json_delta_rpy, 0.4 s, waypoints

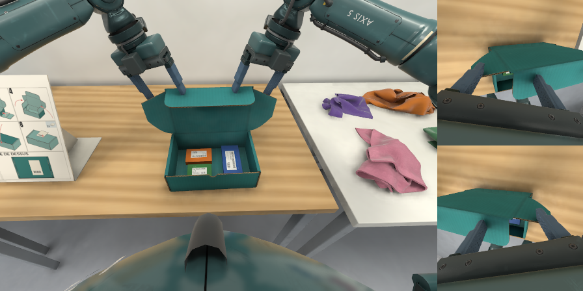R 534 -113 235, 4 31 -95, 27 -92 -29, 90. L 531 113 235, 4 -32 -95, -25 -92 30, 90. Base. Head -3 47. Camera 108 -4 476, 69 -3 -73, -5 -100 0

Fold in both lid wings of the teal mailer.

{"right": {"position": {"x": -9.2, "y": 2.3, "z": -5.2}, "rotation": {"roll": 0.6, "pitch": 1.6, "yaw": -10.6}, "grip": 0.75}, "left": {"position": {"x": -9.7, "y": -2.6, "z": -1.2}, "rotation": {"roll": -1.6, "pitch": 1.6, "yaw": 9.8}, "grip": 0.75}, "base": {"forward": -0.1, "left": 0.1, "turn_left": 0.0}, "head": {"pan": -0.1, "tilt": -0.1}}
